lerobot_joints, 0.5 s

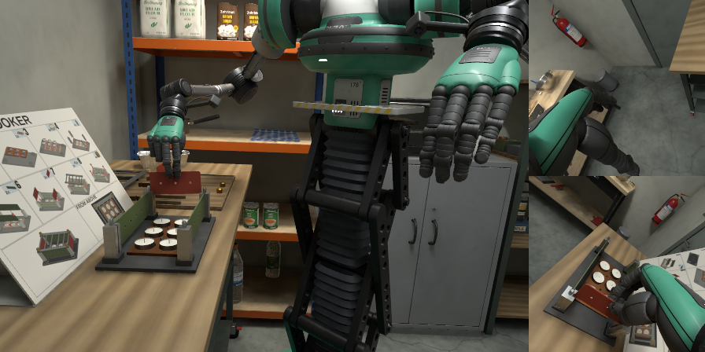R joints -22 46 3 118 65 -53 -29, 359 -254 987, 5 9 -99, 75 65 10, 0, tips 15 43 124, 24 53 125, 6 53 125, -10 43 56, -22 41 51. L joints -13 48 15 130 42 -79 20, 393 337 1113, 0 1 -100, -100 1 0, 96, tips 15 12 123, 21 -106 124, 4 -106 125, -13 -107 122, -28 -104 102. Torso joints 462. Base. Camera 852 445 1191, -74 -63 -24, -66 75 3
{"right_j1.pos": -21.9, "right_j2.pos": 46.2, "right_j3.pos": 3.0, "right_j4.pos": 118.3, "right_j5.pos": 64.8, "right_j6.pos": -52.6, "right_j7.pos": -29.3, "right_grip.pos": 0, "right_thumb_x.pos": 15.1, "right_thumb_y.pos": 42.9, "right_thumb_z.pos": 123.7, "right_index_x.pos": 23.7, "right_index_y.pos": 53.0, "right_index_z.pos": 124.7, "right_middle_x.pos": 6.1, "right_middle_y.pos": 53.0, "right_middle_z.pos": 125.0, "right_ring_x.pos": -9.9, "right_ring_y.pos": 42.9, "right_ring_z.pos": 55.9, "right_little_x.pos": -21.8, "right_little_y.pos": 41.1, "right_little_z.pos": 51.1, "left_j1.pos": -13.4, "left_j2.pos": 47.7, "left_j3.pos": 15.2, "left_j4.pos": 130.1, "left_j5.pos": 42.0, "left_j6.pos": -78.7, "left_j7.pos": 19.7, "left_grip.pos": 100, "left_thumb_x.pos": 15.0, "left_thumb_y.pos": 12.0, "left_thumb_z.pos": 123.1, "left_index_x.pos": 21.1, "left_index_y.pos": -105.6, "left_index_z.pos": 124.2, "left_middle_x.pos": 4.0, "left_middle_y.pos": -106.2, "left_middle_z.pos": 125.3, "left_ring_x.pos": -12.6, "left_ring_y.pos": -106.9, "left_ring_z.pos": 121.5, "left_little_x.pos": -28.1, "left_little_y.pos": -104.4, "left_little_z.pos": 102.2, "t1.pos": 462.2, "forward.pos": 0.0, "left.pos": 0.0, "turn_left.pos": 0.0}

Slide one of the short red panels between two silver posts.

{"right_j1.pos": -22.9, "right_j2.pos": 45.5, "right_j3.pos": 2.2, "right_j4.pos": 119.5, "right_j5.pos": 60.4, "right_j6.pos": -51.2, "right_j7.pos": -28.0, "right_grip.pos": 0, "right_thumb_x.pos": 22.9, "right_thumb_y.pos": 86.9, "right_thumb_z.pos": 93.6, "right_index_x.pos": 18.0, "right_index_y.pos": 30.8, "right_index_z.pos": 112.0, "right_middle_x.pos": 4.0, "right_middle_y.pos": 30.2, "right_middle_z.pos": 110.2, "right_ring_x.pos": -10.1, "right_ring_y.pos": 43.2, "right_ring_z.pos": 55.7, "right_little_x.pos": -21.4, "right_little_y.pos": 41.1, "right_little_z.pos": 51.0, "left_j1.pos": -13.3, "left_j2.pos": 47.8, "left_j3.pos": 15.2, "left_j4.pos": 130.0, "left_j5.pos": 42.0, "left_j6.pos": -78.7, "left_j7.pos": 19.7, "left_grip.pos": 100, "left_thumb_x.pos": 15.0, "left_thumb_y.pos": 11.9, "left_thumb_z.pos": 123.1, "left_index_x.pos": 21.1, "left_index_y.pos": -105.6, "left_index_z.pos": 124.2, "left_middle_x.pos": 3.9, "left_middle_y.pos": -106.2, "left_middle_z.pos": 125.3, "left_ring_x.pos": -12.6, "left_ring_y.pos": -106.9, "left_ring_z.pos": 121.5, "left_little_x.pos": -28.1, "left_little_y.pos": -104.4, "left_little_z.pos": 102.2, "t1.pos": 462.2, "forward.pos": 0.2, "left.pos": 0.1, "turn_left.pos": 0.0}
